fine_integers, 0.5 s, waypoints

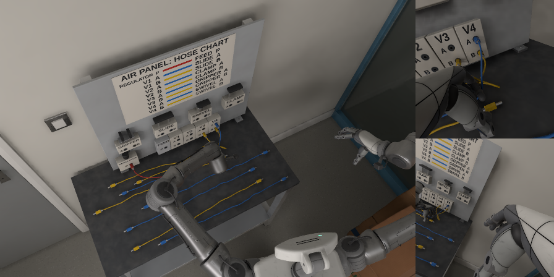R 455 -298 396, 16 24 -96, 94 27 23, 104, tips 9 -10 133, 25 112 135, 6 113 135, -11 113 131. L 688 138 14, 9 -32 -94, -96 -29 1, 13, tips 16 -30 123, 18 -71 124, 6 -46 79, -11 -43 71. Base. Camera -90 383 1598, 49 -11 -87, -17 -98 2
45547,-29834,39631,-18357,-24893,-4593,10370,876,-998,13307,2485,11226,13491,648,11269,13534,-1135,11310,13134,68842,13762,1409,23305,-17341,3921,1266,1624,-2988,12262,1780,-7110,12381,637,-4638,7943,-1104,-4347,7129,0,0,0

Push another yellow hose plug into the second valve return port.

45509,-29840,39646,-18357,-24894,-4595,10370,876,-993,13308,2491,11222,13493,655,11266,13535,-1140,11305,13136,68950,13177,19,23313,-17346,3930,1268,1653,-2936,12216,1774,-7059,12362,628,-4660,7978,-1103,-4347,7138,-1,3,0
